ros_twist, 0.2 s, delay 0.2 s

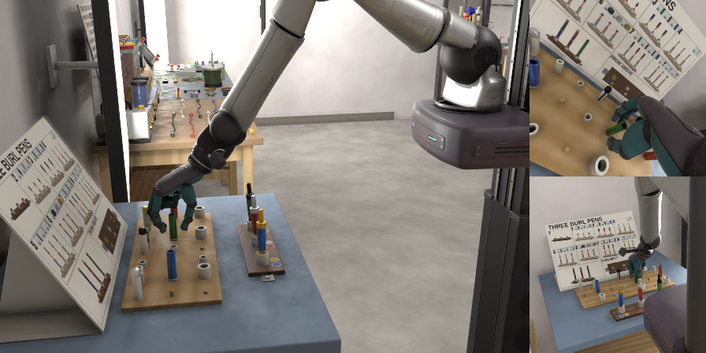R 670 5 44, 5 -1 -100, 100 8 5, 28, tips 15 25 124, 24 69 125, 7 68 125, -10 40 66, -21 39 59. Base. Camera 542 1093 514, -6 -95 -32, -100 7 -1

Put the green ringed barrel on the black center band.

twist: {linear: {x: 0.000, y: 0.000, z: 0.000}, angular: {x: 0.00, y: 0.00, z: 0.00}}
gripper: {position: 0.018}
thumb: {thumb_x: 0.000, thumb_y: 0.005, thumb_z: 0.000}
index: {index_x: 0.000, index_y: -0.010, index_z: 0.000}
middle: {middle_x: 0.000, middle_y: -0.013, middle_z: 0.000}
ring: {ring_x: 0.000, ring_y: 0.000, ring_z: 0.000}
little: {little_x: 0.000, little_y: 0.000, little_z: 0.000}
cmd_vel: {linear: {x: 0.000, y: 0.000}, angular: {z: 0.00}}
